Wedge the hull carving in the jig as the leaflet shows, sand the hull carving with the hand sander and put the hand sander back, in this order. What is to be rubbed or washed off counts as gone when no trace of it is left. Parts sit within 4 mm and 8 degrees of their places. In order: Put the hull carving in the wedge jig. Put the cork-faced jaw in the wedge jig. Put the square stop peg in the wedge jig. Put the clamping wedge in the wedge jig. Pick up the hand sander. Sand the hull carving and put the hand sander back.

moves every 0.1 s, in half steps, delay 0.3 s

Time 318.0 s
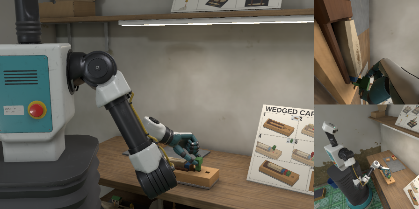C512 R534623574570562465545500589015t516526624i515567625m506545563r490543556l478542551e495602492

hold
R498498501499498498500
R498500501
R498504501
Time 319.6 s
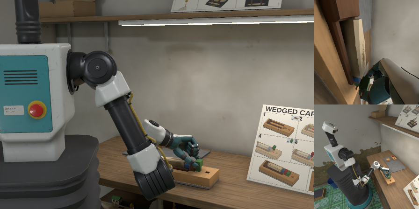C512 R534625575571562465544500590016t516525624i515567625m506545563r490543556l478542551e494603491

R498512501
R498506501
hold
hold
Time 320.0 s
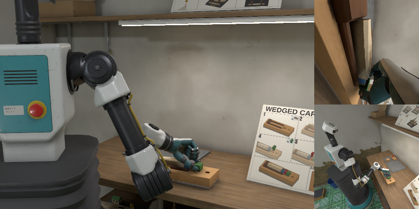C512 R534629575570562465544500590016t516525624i515567625m506545563r490543556l478542551e492604491

hold
Rt500507499i501493499
Rt500501500i500500501
Rt500498500i500502500
Rt500496500i500504500
Rt500496500i500503499
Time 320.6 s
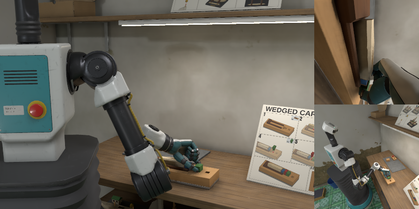C512 R534629575570562465544500590016t516525624i515568625m506545563r490543556l478542551e492604491

hold
Rt500499500i500502500m500499505r500499502l500498504
R497492502t500492500i500509500m500498507r500498506l500499503
R497484502i500509500m500498507r500499504l501498506
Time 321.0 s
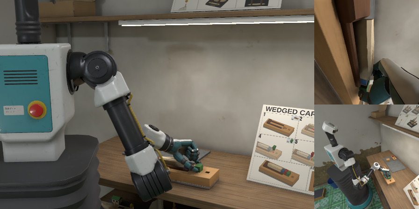C512 R534629575570562465544500590022t515521624i515571625m506545563r490543556l478542551e492604491

R498476501m500500506
R497468499r500500502l500500503
R494458506506500501500m500501503l500500502
R491442518512500504500r500500502l500500502
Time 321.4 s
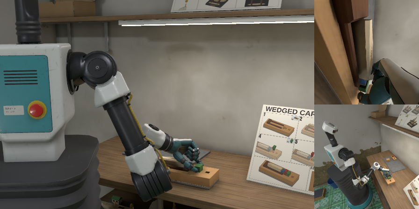C512 R534627575570562465544500590032t515514624i515580625m506542570r490541561l479540556e493603491

R485438539520500508500r500500502
R479446558529500514500r500500502
R473464571536498517500
R471480575537496519500r500500502
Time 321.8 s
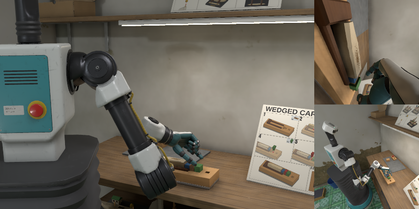C512 R533619577569565469544496590034t515513624i515581625m506544574r490541563l478539559e496602494

R471490575536494517500r500499501
R472496572537492516500r500499501
R472496572537490516500
R473498571537488516500l500500501
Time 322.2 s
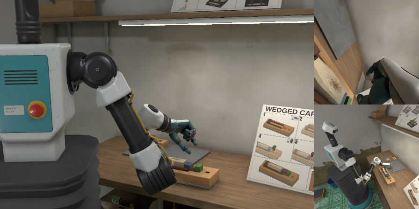C512 R528613591561578487544480588035t515513624i515581625m506544574r490541565l479539559e493605502

R473496571537484516500
R473496571536482517500
R473496571534480518500
R473496571531480520500
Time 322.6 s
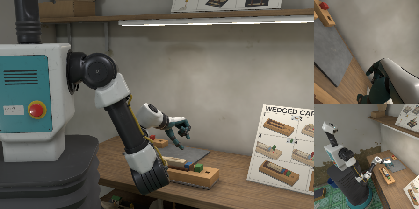C512 R523613607553584511541463583035t515513624i515581625m506544574r490540566l478539560e490606506

R474496568527480523500
R475494567523482528500
R477496566521484531500
R477496566517486537500
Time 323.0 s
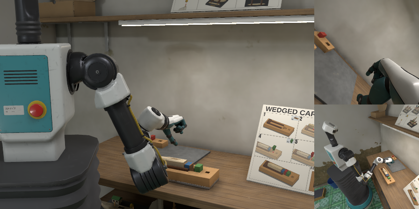C512 R517613622539585536536450579035t515513624i515581625m506544574r490540566l478539560e490606510

R479496565513488537500
R480496564509490538500
R482498563502494539500
R480498564496496541500
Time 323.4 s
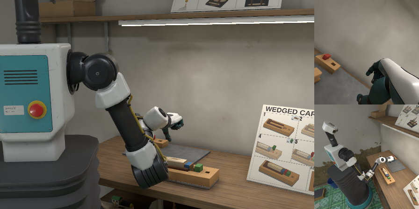C512 R512613636515585550540449576035t515513624i515581625m506544574r490540566l478539560e491605518

R480498567491496540500
R479500569487494538500
R479500572483494536500
R477500573480494535500
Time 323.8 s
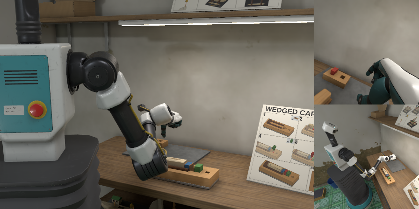C512 R508613649489585551550460577035t515513624i515581625m506544574r490540566l478539560e489602531

R475500574482494534500
R474506576486494533500
R472516565490498528500
R476526550494500523500
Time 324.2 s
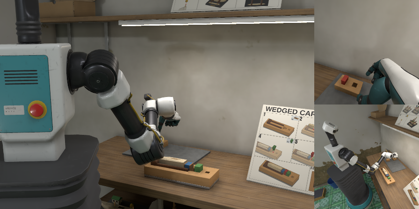C512 R503614664465585540553483583035t515513624i515581625m506544574r490540566l478539560e486594551

R481524530497502517500
R493512512
R497500499
hold
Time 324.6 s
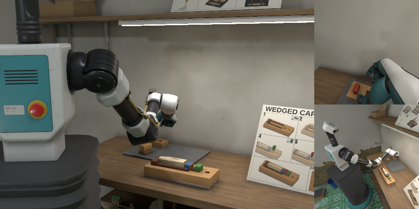C512 R497618676448579533553499585035t515513624i515581625m506544574r490540566l478539560e483585563

hold
hold
hold
hold
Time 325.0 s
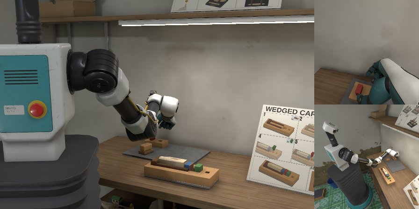C512 R497619677447578534554500584035t515513624i515581625m506544574r490540566l478539560e482585564

R498494494
hold
hold
hold
R489518505t500501500i501499500
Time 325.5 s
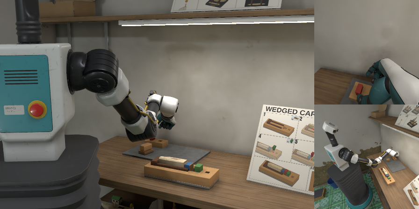C512 R497619677447578534554500584035t515513624i515581625m506544574r490540566l478539560e482586563

R480538509t500506500i501494500m500500499r500500499l501500499
R476546511t500505500i500495500m499500500r499500500l501500500
R480536509t500504500i500495500
R485524506t500504500i500496500m500500501r500500501
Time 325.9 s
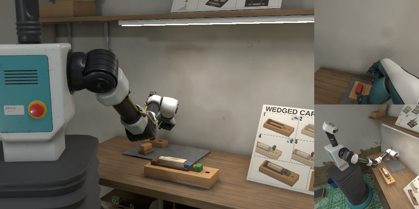C512 R495623678447578534554500584032t515514624i515579625m506544574r490540566l479539560e481585564

R488516503i500496500
Rt500503500i500496500
R496500498t500499500i499500500
Rt500505499i500495499m500500499r500500499l500500499
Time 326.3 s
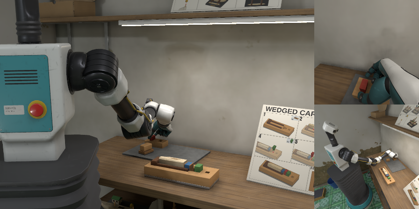C512 R492630680447578534554500584024t515520624i516573625m506543574r490540566l479539560e478584567

R498496497500498500500t500504500i500496500m499500500
R499496498m499500500
Rt500502501i500498501m500500501
Rt499503500i499496500r500500501l500500501
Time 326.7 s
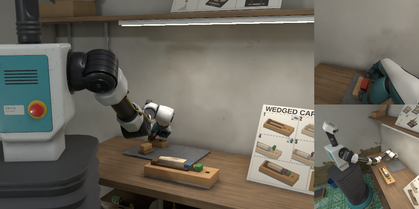C512 R492630680447578534554500584018t516523624i515569625m506543574r490540566l479539559e478584567

Rt499504500i499495500
Rt499505500i500494500
Rt501502499i501497499
Rt501508498i501492497m500500498r500501498l500500498
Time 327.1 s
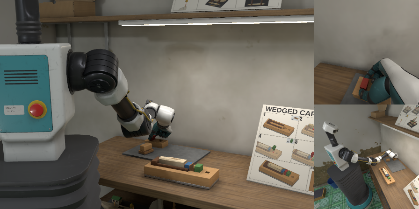C512 R492630680447578533553500585014t515526624i515567626m506543574r490540566l479539560e478583567

Rt502513497i502487496m500500497r500500497l501500497
Rt501514496i502487496r500500497
R498492497t501515496m500500497r500500497l501501497
R498484497i502487496m500500497r500500497
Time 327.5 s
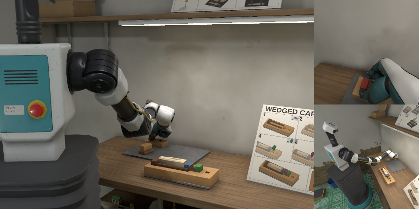C512 R492630680447578533553500585013t515526624i515565625m506543573r490540565l479539558e478583567

R498474497m500500497r500500497l500500498
R499462498m500500497r500500497l500500498
R499450498
R498438497m500500497r500501497l500501498
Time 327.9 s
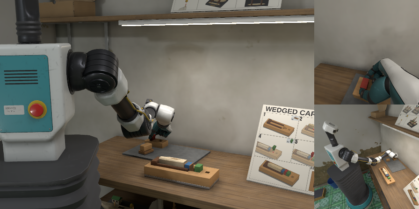C512 R492628680447578533553500585012t515527624i516565625m506544569r490540561l479540555e478584567

R498426497
R498414497m500500497l500501498
R497424499r499501498
R496456498
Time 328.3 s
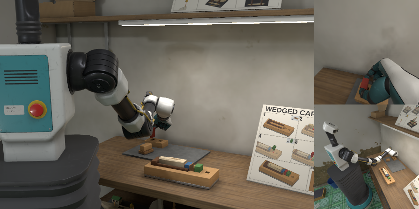C512 R492618680447578533554500584012t515527624i516565625m506544566r490541558l479541553e479584566

R498486497500500500500m500501498r499501499l500501499
hold
R499496498
B500500499
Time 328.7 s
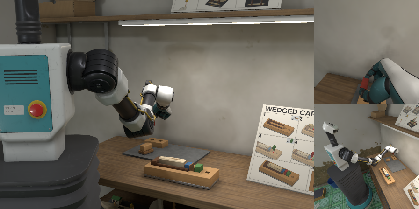C512 R492608680447578534554500584012t515527624i515565625m506544563r490542556l478542551e480583566

B499503491
B497507475
B496512458
B495516446
B495519437
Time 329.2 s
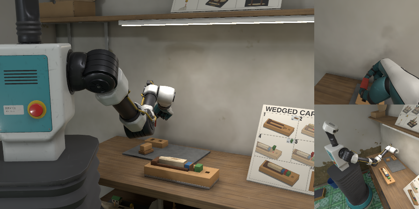C512 R497609677448578535556500583013t515527624i515565625m506545563r490542556l478542551e481583563

B494520434
B494519435
B495517442
B496513454
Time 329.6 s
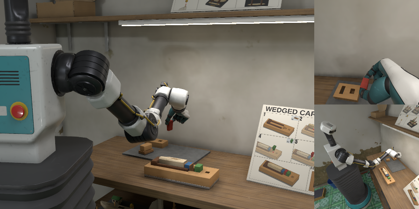C512 R518608657455578544570500571013t515527624i515565625m506545562r490542556l478542551e483584548

B497508471
B499503488
hold
hold
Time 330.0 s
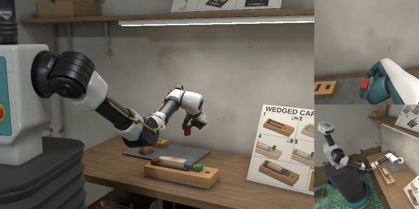C512 R533608639462578550579500561013t515527624i515565625m506545562r490542556l478542551e483583536

hold
Rt502514496r500501500
hold
hold
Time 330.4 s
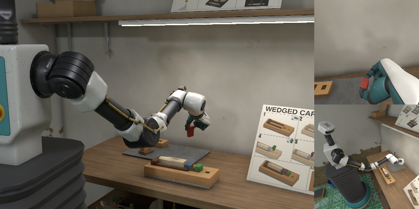C512 R534608639462578550579500561013t515527624i515565625m506545562r490542556l478542551e483583536

hold
hold
hold
R497494493
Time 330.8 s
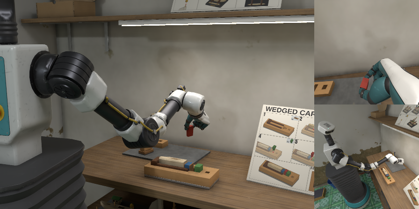C512 R533608639462578550579500561013t516527624i515565625m506545562r490543556l478542551e483583536

R497488470500496500500
R496484440500492500500
R497486412500486500500
R497490394502482501500
R498494383502478501500
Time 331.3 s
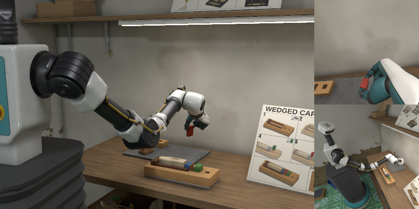C512 R533607635461578549578500562013t516527624i515565625m506545562r490543556l478542551e485586531

R497496382502474501500
R495496380502474501500
R495496380502474501500
R493498387499476502500
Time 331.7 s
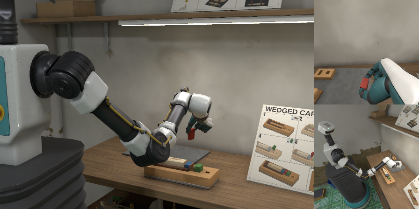C512 R533606614456578545571500571012t516527624i515565625m506545562r490543556l478542551e495590506

R494500392497476500500
R495510408496480499500
R498520424494484501500
R497532446497490500500
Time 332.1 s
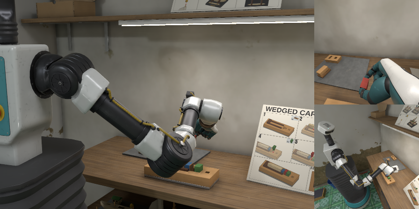C512 R532607591449578537558500582012t516527624i515565625m506545562r490543556l478542551e509577478

R499534464
R497526483500498500500
R499508494
hold
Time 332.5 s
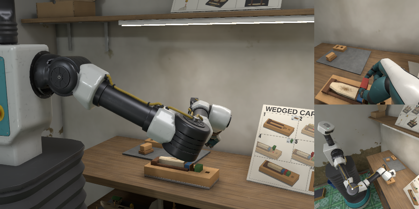C512 R531612577446579530550501587012t516527624i515565625m506545562r490543556l478542551e514564467

hold
hold
hold
hold
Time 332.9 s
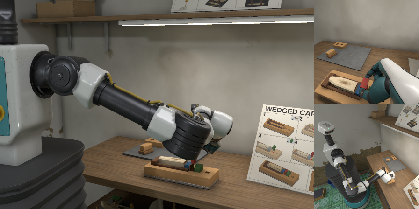C512 R531614576446579529549501587012t516527624i515565625m506545562r490543556l478542551e514564467

R496498502
hold
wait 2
R497502500500498500500
R497508500
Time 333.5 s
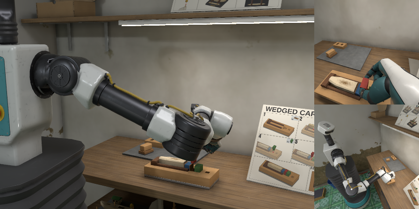C512 R531614576446579529549502587012t516527624i515565625m506545562r490543556l478542551e513565467

R497514500501498498500
R497516500
R497520500
R497524500
